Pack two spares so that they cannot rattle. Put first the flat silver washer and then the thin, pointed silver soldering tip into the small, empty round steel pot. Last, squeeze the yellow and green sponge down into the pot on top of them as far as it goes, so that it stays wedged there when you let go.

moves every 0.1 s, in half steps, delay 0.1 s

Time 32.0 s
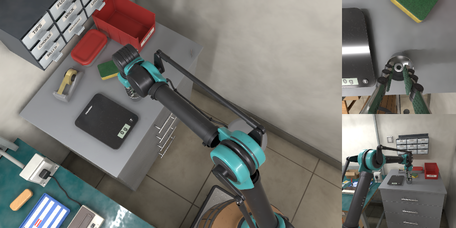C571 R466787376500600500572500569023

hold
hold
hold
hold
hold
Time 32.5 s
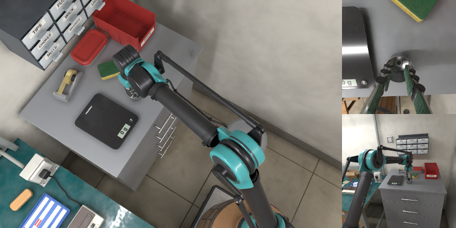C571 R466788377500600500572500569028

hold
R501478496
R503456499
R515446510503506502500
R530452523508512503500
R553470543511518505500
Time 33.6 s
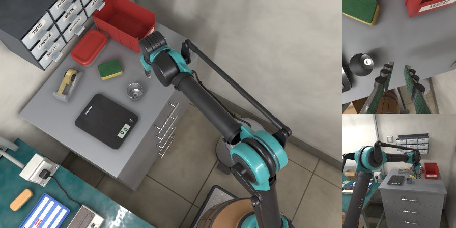C571 R487778395495599516588497548027

R581500566518528505500
R582500564517528507500
R582500564517528507500
R581498566518528505500
R579500565518528505497
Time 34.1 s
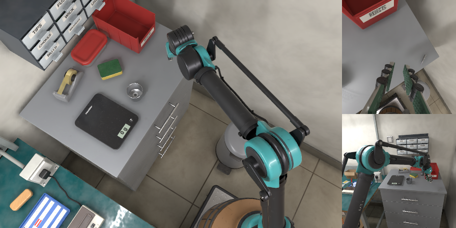C571 R510779414495595532597497522024

R579504562518526505500
R565518551514522504500
R548534537511516502500
R524546518506508502500
R508548506
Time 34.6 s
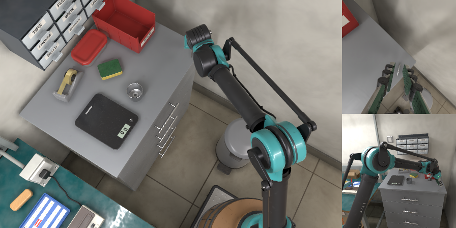C571 R527786428499590544600500503021

R501536498
R499526497
R499518497
R499514497
R499508497
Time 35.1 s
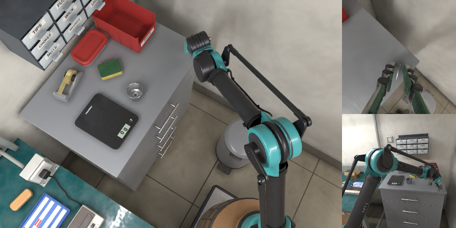C571 R527795429499590544600500502021

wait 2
R500498500
R502498501502498501490
R502498501502498501490
R500498500500500500479
hold
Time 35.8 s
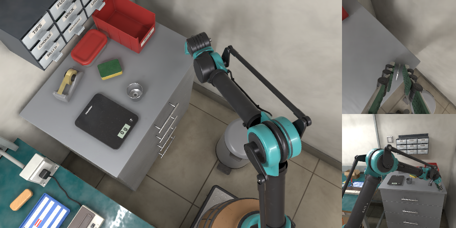C571 R527796429498590545600500503021

hold
hold
hold
hold
R501494498
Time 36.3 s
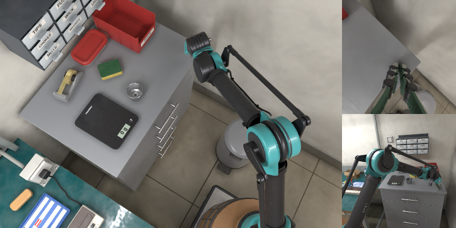C571 R527796429499590544600500503005

R499484497
R498470496
R494452494
R491438492
R479430481500502500500
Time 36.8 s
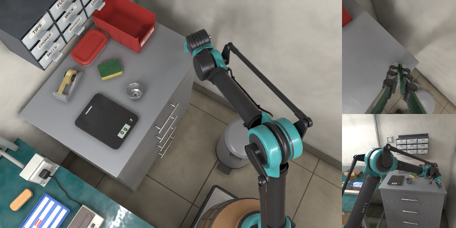C571 R526791429499590544600500503005

R465432469500504500500
R446452452494510501500
R430476439491516503500
R424490434489518502500
R425496433489516502500
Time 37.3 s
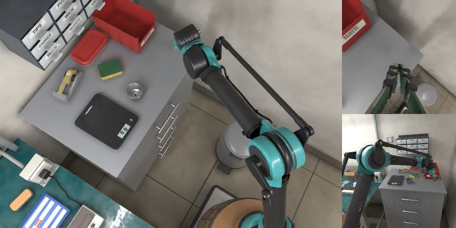C571 R514777419501591540600501495005

R425498433489516502500
R423498432489518502500
R423496432489518502500
R425496433488516504500
R425496433488516504500
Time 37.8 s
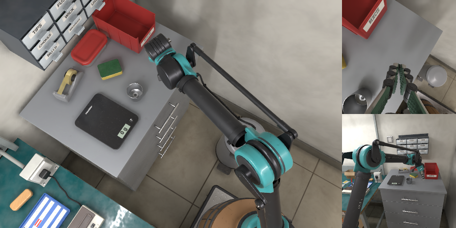C571 R493777401506595531598501479005

R425498433489518502500
R426496434489516502500
R430498439491514503500
R443500448491514503500
R456504458492512502500
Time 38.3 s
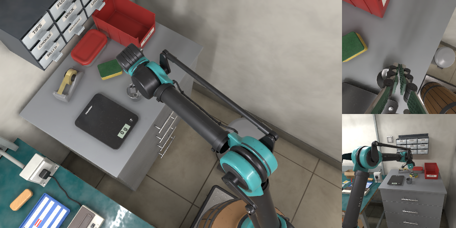C571 R473777384507598521593501464005

R472510474
R486516486499502502500
R497510493
hold
hold
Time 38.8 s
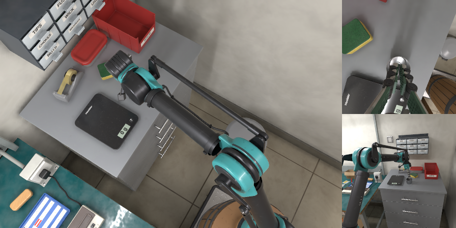C571 R466781378507598517591500459005

R501508498
R500520500
R500526500
R501528498497500501500
R499530497
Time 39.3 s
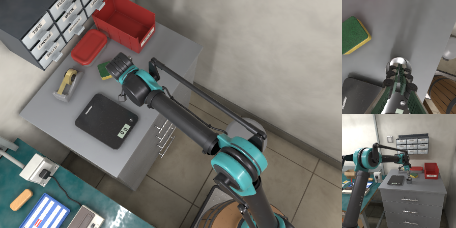C571 R466785378507598517591500459005

R499530497
R501524496
R501516498500500500510
R501506498500500500507
hold
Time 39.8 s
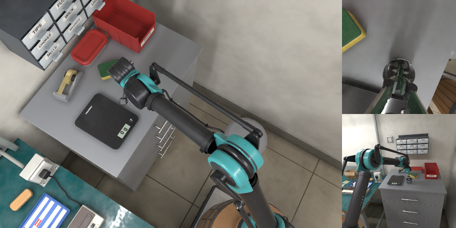C571 R466793378507599515591500459005

hold
hold
hold
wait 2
R501478498
R501454498
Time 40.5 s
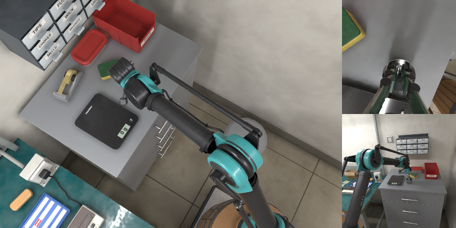C571 R466793378507599515591500459013

R500434500
R496428507499502502513
R483446522491516511500
R472470539482532519528
R463490552479542524500
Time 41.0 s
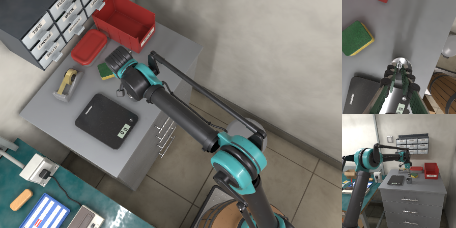C571 R464779380505599512589501454014

R458498559477544528533
R457502560476544529500
R457502560476544529521
R457502560477546528500
R459504557477544528518
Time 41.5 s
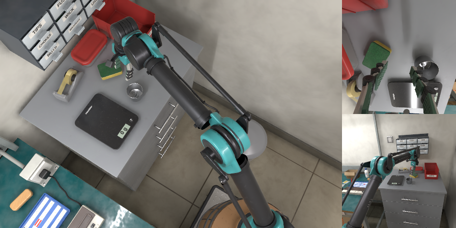C571 R453778396482598492563505422062

R465514549479538524500
R473526540485530519500
R483540522492516512500
R494548508
R500542500
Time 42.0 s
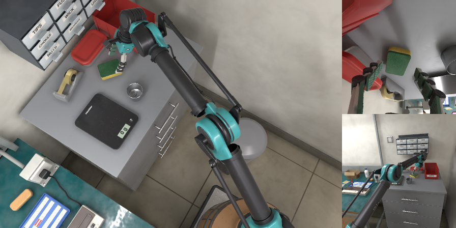C571 R445784408461591485536500407080

R501534498
R501528498
R501524498
R501512498
hold
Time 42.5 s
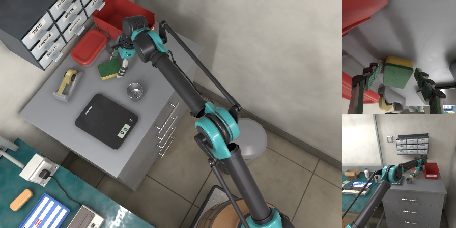C571 R445795408460591485536500407080

hold
hold
R500494500500502500488
R501490503500502500460
R502492501500500500460
R501494498500500500460
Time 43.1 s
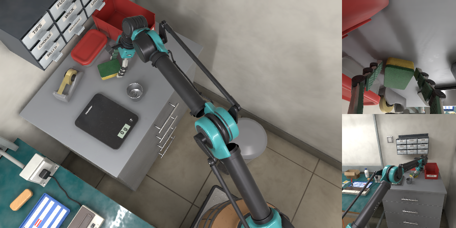C571 R445795409461591485535500407078

R499496497500500500460
R499496497500500500470
hold
hold
hold
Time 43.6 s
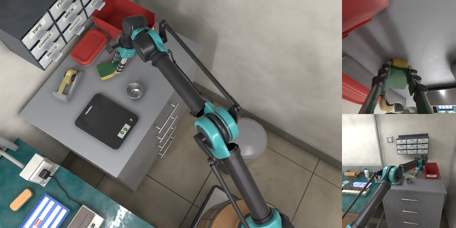C571 R445795409461591485536500407035

R499496497
R499484497505498496497
R502468497508496491500
R504456491514494483500
R509448487520490477500
R512442474528486468500
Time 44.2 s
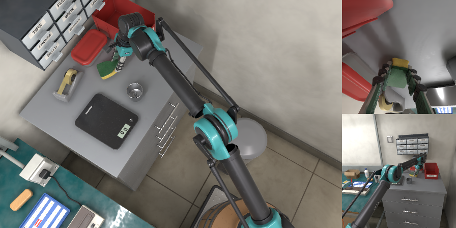C571 R445789408467594489538502408034

R518438466533482462500
R518436462538480458500
R521436461539480456500
R522440457540480455500
R523448455540480455500
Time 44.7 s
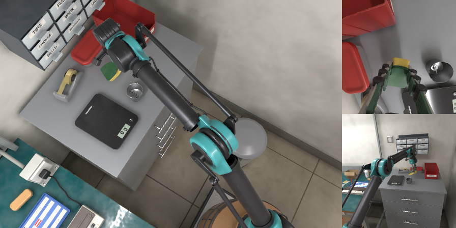C571 R450774401501599516556513418034

R525456452540480455500
R526464447540482455500
R526474443538482453500
R528482440538480453500
R530486441537482455500
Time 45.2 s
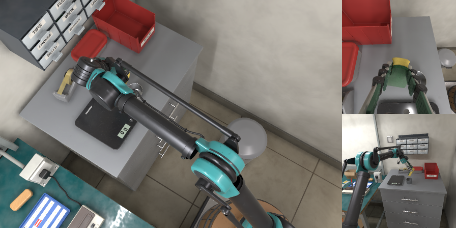C571 R456764388532579553575513435034

R527490441535484458500
R523496451531486465500
R518500462523488472500
R511510476514494483500
R506518487
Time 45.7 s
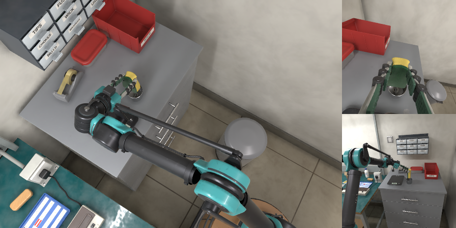C571 R463763375543546578587502451034

R504512493
R502502497
R501498498498500499500
hold
hold
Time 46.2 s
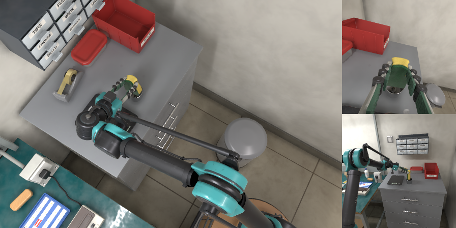C571 R463766373544542579587500451034

R504504501
R506514502502500501500
R504518501
R501516498
R501516498
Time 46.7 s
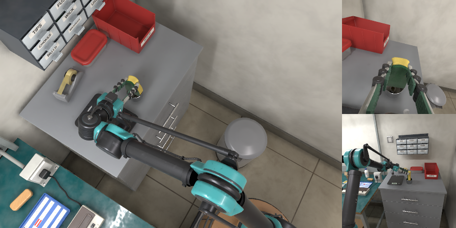C571 R464768374544542579587500451034

R501518498
R501522498
R501524498
R503526499
R503528499
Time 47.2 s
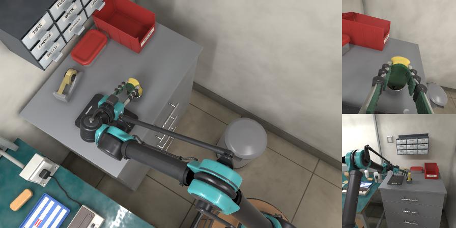C571 R464774373544542579587500451034

R500526500
R500526500
R501524498
R503522499
R502514501
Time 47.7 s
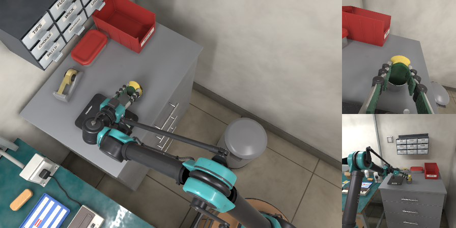C571 R464781373544542579587500451034

R502506501
hold
hold
R501498498500500500500
hold
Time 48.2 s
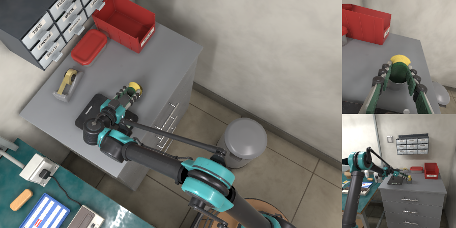C571 R464783373544542579587500451034

hold
hold
R502502501497500501540
R503502502494500501540
R503492502488500507540
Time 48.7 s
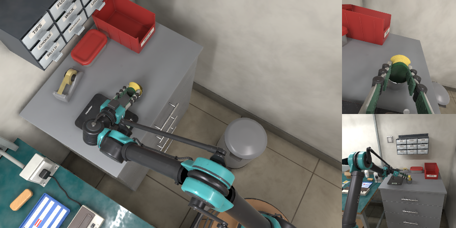C571 R464783373544541579587500451034

R503480502482500512539
R504468505473500516500
R504458505466500518500
R504448505460500524500
R505444503456498526491
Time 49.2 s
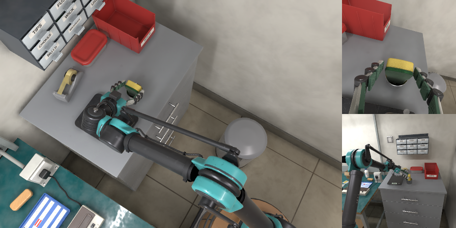C571 R464777374540561569587499451076

R507450504452498528500
R506460506452500528469
R506476506452500528500
R507488504452500528460
R505494503455500528461
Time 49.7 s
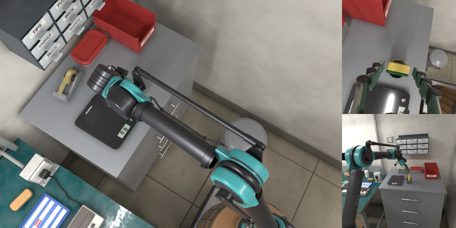C571 R465767376520591535587499451066

R505496503460500524463
R503498502468500519500
R502502501476500515500
R503510499486500507500
R503520499
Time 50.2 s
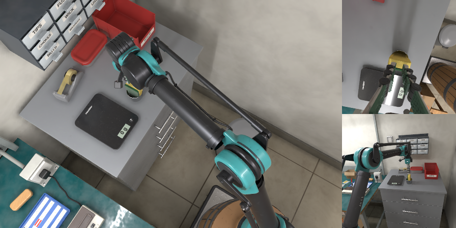C571 R465767377501600502587500451017

R501526498499500502500
R501526498
R501526498
R499528497
R501530498
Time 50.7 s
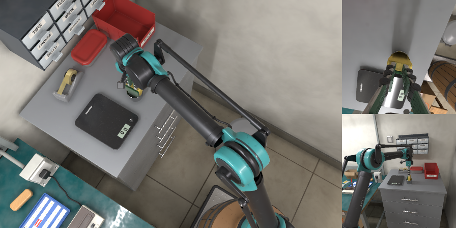C571 R466774377500600499587500451017

R501532498
R501530498
R499528497
R501520498
hold
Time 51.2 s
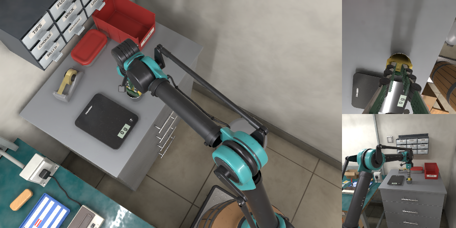C571 R466780377499600499587500451016

hold
hold
hold
hold
R498496499
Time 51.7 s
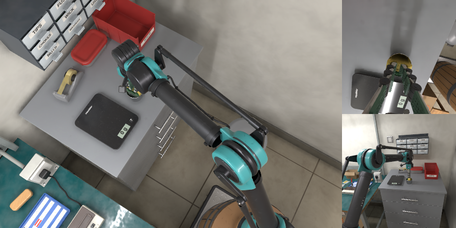C571 R466781377499600499587500451016

R498482499
R501474498
R501468498
R501464498
R501462498
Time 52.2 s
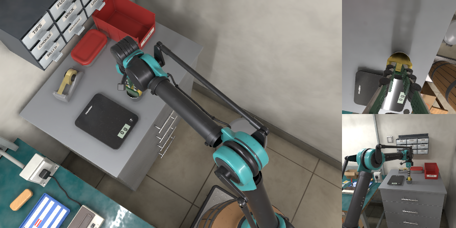C571 R466776377500600499587500451016

R501458498
R503454495502500501512
R510454485505500503500
R519454475510500507540
R534458460516500513540
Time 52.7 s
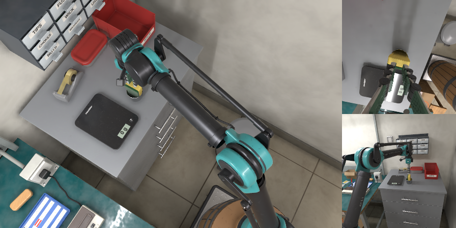C571 R466765376499600501587502451017

R546462449521500519540
R551466442524500521540
R547470445523500520540
R539474452519500515540
R533478462514500512540
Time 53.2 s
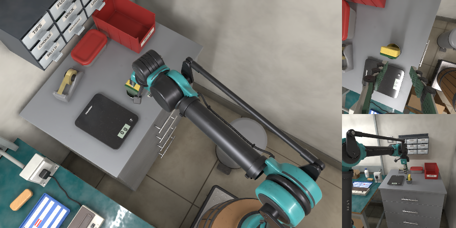C571 R478756363483597519585525453057

R523484472511500509540
R517488482508500506540
R509492489503500502530
hold
R501498498500500500500
